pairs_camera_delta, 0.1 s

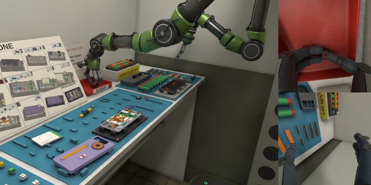R 181 -262 1435, -69 43 58, -51 -86 3, 126, tips 0 -75 146, 12 74 147, -12 74 147. L -236 -39 1258, -6 93 35, -67 -30 68, 8, tips 0 13 129, 12 -12 130, -12 -12 130. Base. Camera 425, 6 -93 -35

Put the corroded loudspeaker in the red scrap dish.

R: position x=+0 y=+0 z=+0 rotation rx=+0.1 ry=+0.0 rz=+0.0 thumb thumb_x=+0 thumb_y=-1 thumb_z=+0 index index_x=+0 index_y=+0 index_z=+0 middle middle_x=+0 middle_y=+0 middle_z=+0 | L: position x=+0 y=+2 z=+1 grip=-8 thumb thumb_x=+0 thumb_y=-4 thumb_z=-2 index index_x=+0 index_y=+3 index_z=-2 middle middle_x=+0 middle_y=+3 middle_z=-2 | base forward=+0 left=+0 turn_left=+0.0
